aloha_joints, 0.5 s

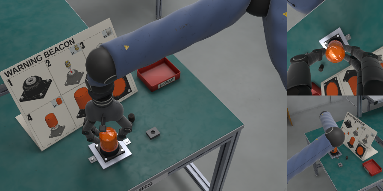R joints 120 15 -113 103 -70 24 125, 723 41 90, 0 -1 -100, 62 79 0, 50, tips 0 -38 177, 15 35 178, -15 35 178. Torso joints 445. Camera 89 351 1080, 54 -38 -75, -58 -81 -1
[2.089, 0.256, -1.966, 1.789, -1.225, 0.425, 2.174, 0.33, 0.000, -0.038, 0.177, 0.015, 0.035, 0.178, -0.015, 0.035, 0.178, 0.445]

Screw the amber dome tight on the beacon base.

[2.135, 0.240, -2.030, 1.799, -1.148, 0.453, 1.556, 0.44, 0.000, -0.046, 0.177, 0.015, 0.043, 0.178, -0.015, 0.043, 0.178, 0.446]
